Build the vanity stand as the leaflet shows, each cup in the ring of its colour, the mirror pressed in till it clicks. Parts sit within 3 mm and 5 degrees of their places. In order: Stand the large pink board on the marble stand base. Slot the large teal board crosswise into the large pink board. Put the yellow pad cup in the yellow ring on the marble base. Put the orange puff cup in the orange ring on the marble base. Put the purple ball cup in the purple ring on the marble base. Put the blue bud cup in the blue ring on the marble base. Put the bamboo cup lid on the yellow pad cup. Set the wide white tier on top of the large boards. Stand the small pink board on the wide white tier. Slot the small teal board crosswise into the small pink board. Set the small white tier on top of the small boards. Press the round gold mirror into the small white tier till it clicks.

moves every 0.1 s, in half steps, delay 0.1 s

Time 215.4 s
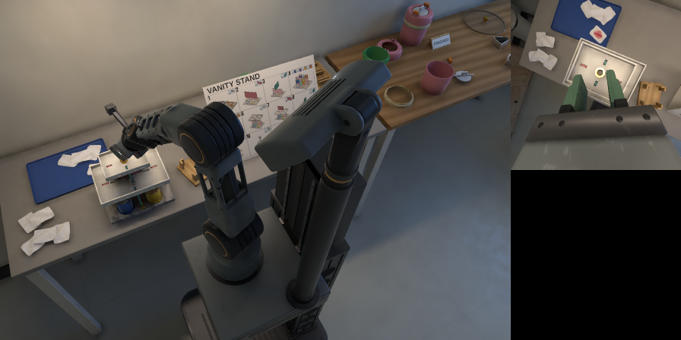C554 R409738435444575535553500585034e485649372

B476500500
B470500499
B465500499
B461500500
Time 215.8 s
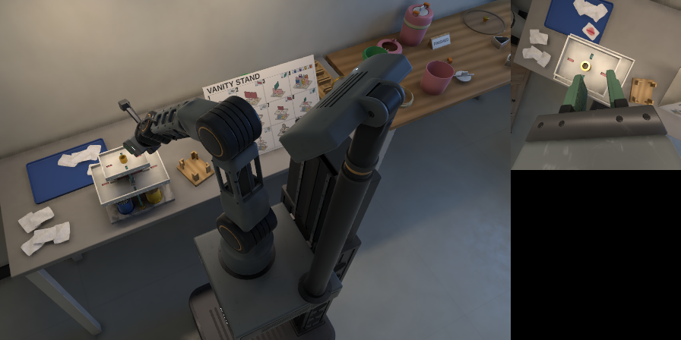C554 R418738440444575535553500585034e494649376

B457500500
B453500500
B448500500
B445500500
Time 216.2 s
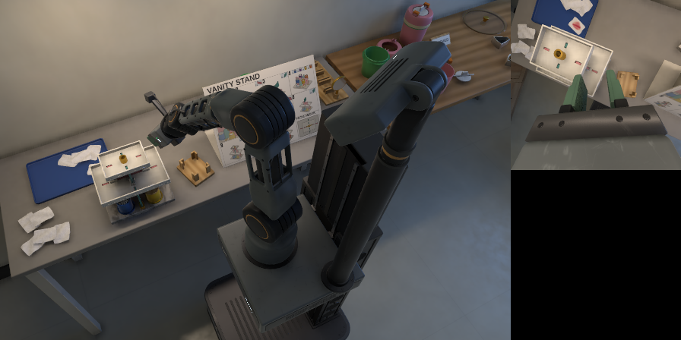C554 R435738448444575535553500585034e511649384

B441500499
B439500499
B435500499
B433500500
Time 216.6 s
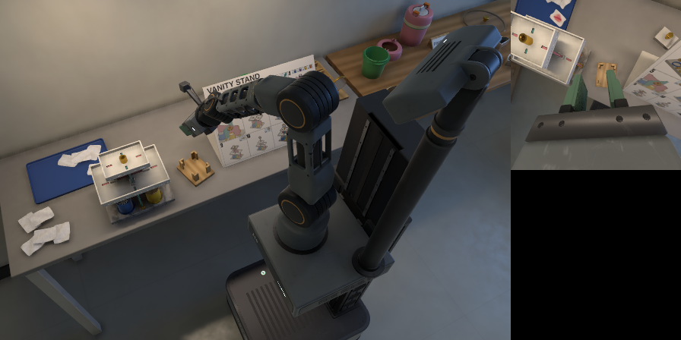C554 R457738459444575535553500585034e533649395

B430500500
B428500500
B427500499
B426500499
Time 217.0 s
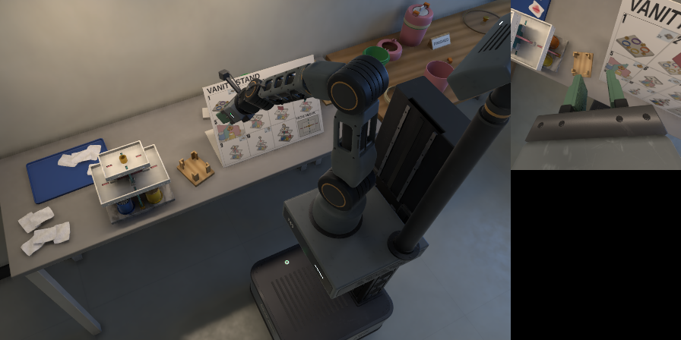C554 R485738472444575535553500585034e560649408

B426500500
B425500500
R501500502 B425500500
B426500499
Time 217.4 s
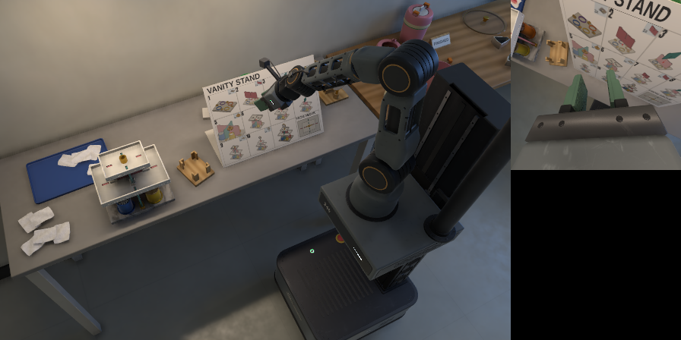C554 R514738486444575535553500585034e590649422

B426500499
B427500499
B429500500
B431500500
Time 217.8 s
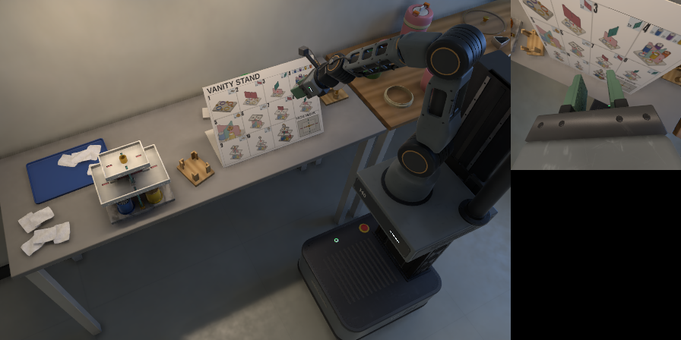C554 R543738500444575535553500585034e619649436

B433500500
B435500499
B438500499
B442500500
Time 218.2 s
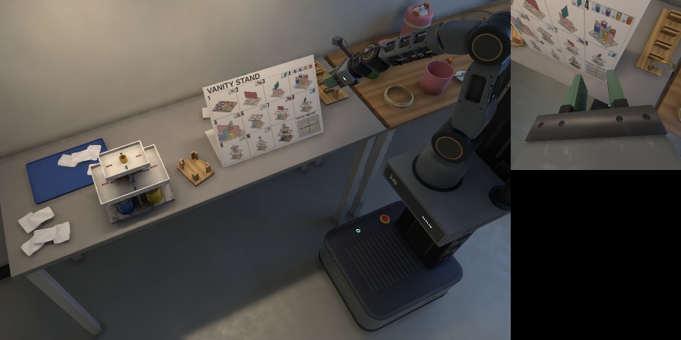C554 R570738513444575535553500585034e645649449

B446500500
B449500500
B453500500
B457500500
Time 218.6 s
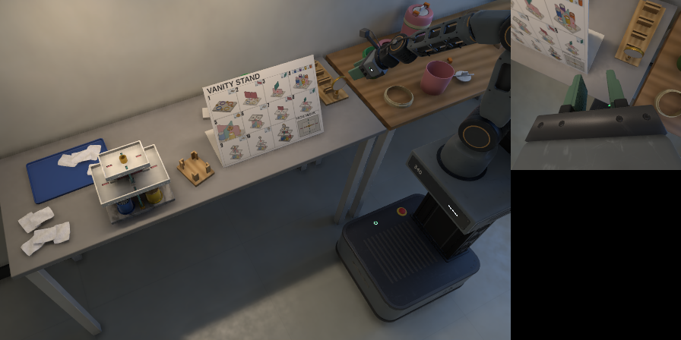C554 R592738523444575535553500585034e667649459

B463500500
B467500499
B472500499
B476500500
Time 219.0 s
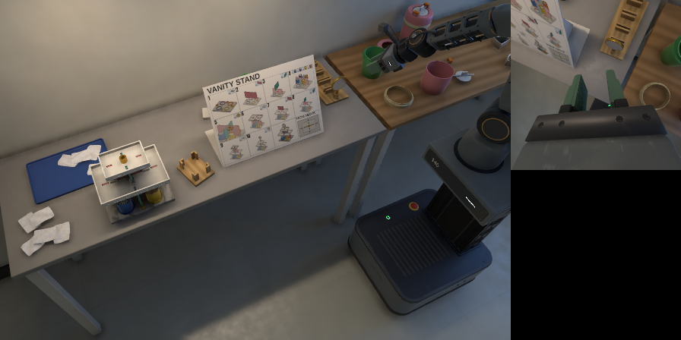C554 R607738530444575535553500585034e682649466

B481500500
B487500500
B492500500
hold
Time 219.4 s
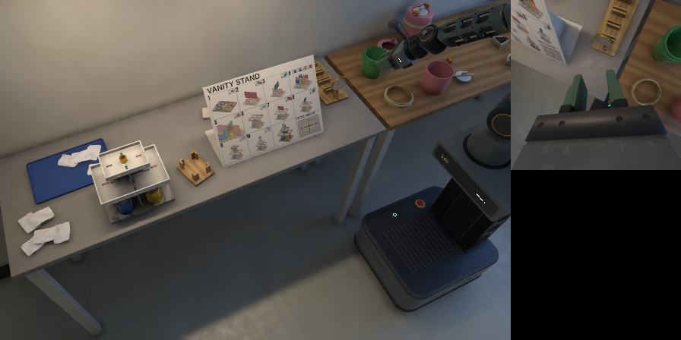C554 R615738534444575535553500585034e690649470

hold
hold
hold
hold
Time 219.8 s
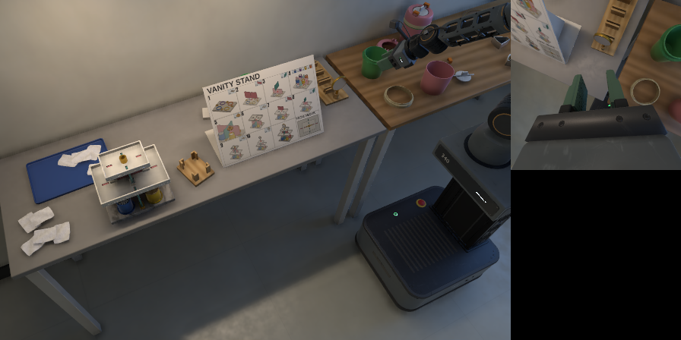C554 R615738535444575535553500585034e691649470

hold
R498502501
R493510504497494497500
R487522509495486494500
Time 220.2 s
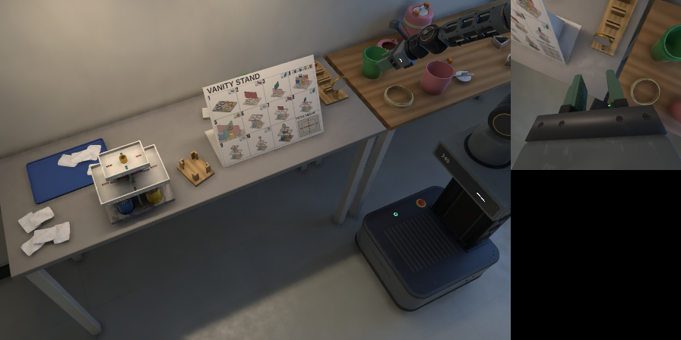C554 R615739535444576535553500585034e690649471

R478534514492478491500
R469540519491470489500
R465542520492466491500
R464538523493464495500
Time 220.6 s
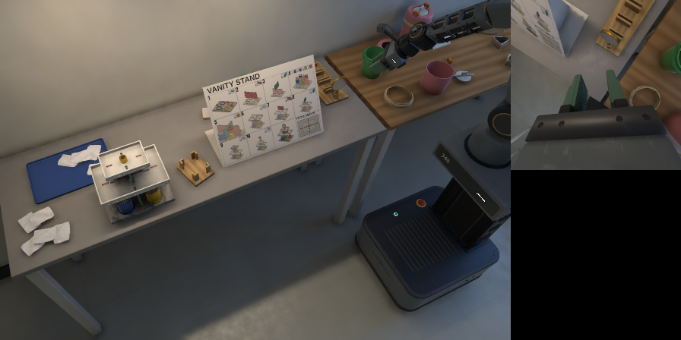C554 R609746538445581520536502593034e683652479

R463534524493464498500
R463532524494464500500
R460530524497464503500
R460524524497464505500
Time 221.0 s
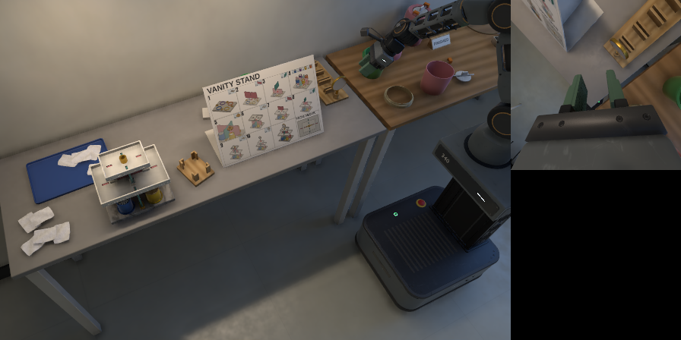C554 R601754543444583501510506599034e673659492

R463522527498464507500
R462522530499464508500
R462520530501466510500
R462520530502466511500
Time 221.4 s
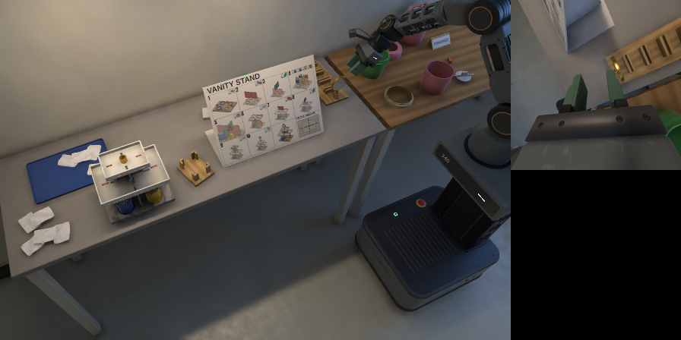C554 R593759549442580484482506598034e666668503

R465530530505466512500
R468542527506470513500
R479550518504480510500
R491552511502490506500
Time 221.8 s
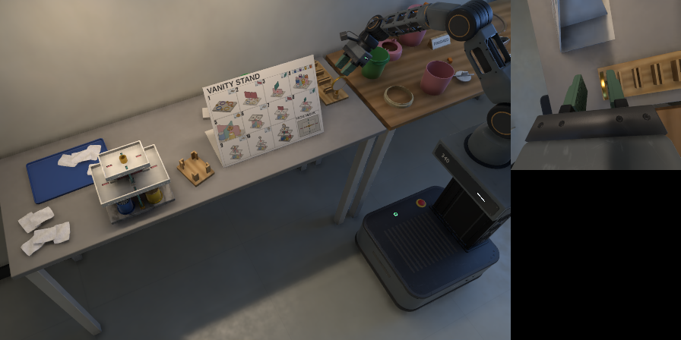C554 R585766556440575472459501591034e659681512

R497538505
R498524501
hold
hold
